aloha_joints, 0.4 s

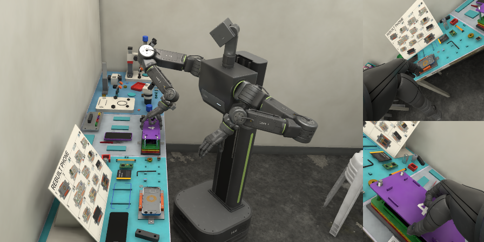R joints 104 39 -129 140 33 -78 137, 416 -119 102, 11 18 -98, 95 -32 4, 53, tips 13 -2 104, 17 29 61, 2 97 104, -11 94 100, -16 28 52. L joints 125 101 -118 138 75 -66 26, 386 323 206, 0 0 -100, -97 26 0, 81, tips 13 10 103, 18 -89 104, 3 -90 105, -11 -90 102, -24 -88 86. Torso joints 688. Base. Camera 1209 1214 1016, -52 -71 -48, -83 56 7
[2.189, 1.760, -2.058, 2.409, 1.314, -1.145, 0.458, 1.00, 0.013, 0.010, 0.103, 0.018, -0.089, 0.104, 0.003, -0.090, 0.105, -0.011, -0.090, 0.102, -0.024, -0.088, 0.086, 1.823, 0.688, -2.255, 2.437, 0.579, -1.367, 2.396, 0.66, 0.013, -0.002, 0.104, 0.017, 0.029, 0.061, 0.002, 0.097, 0.104, -0.011, 0.094, 0.100, -0.016, 0.028, 0.052, 0.688, 0.000, 0.000, 0.000]

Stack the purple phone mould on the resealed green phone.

[2.189, 1.761, -2.057, 2.410, 1.314, -1.145, 0.458, 1.00, 0.013, 0.010, 0.103, 0.018, -0.089, 0.104, 0.003, -0.090, 0.105, -0.011, -0.090, 0.102, -0.024, -0.088, 0.086, 1.814, 0.686, -2.257, 2.433, 0.569, -1.368, 2.398, 0.47, 0.012, 0.016, 0.105, 0.017, 0.029, 0.060, 0.002, 0.089, 0.106, -0.009, 0.086, 0.103, -0.016, 0.029, 0.052, 0.688, 0.000, 0.000, 0.000]
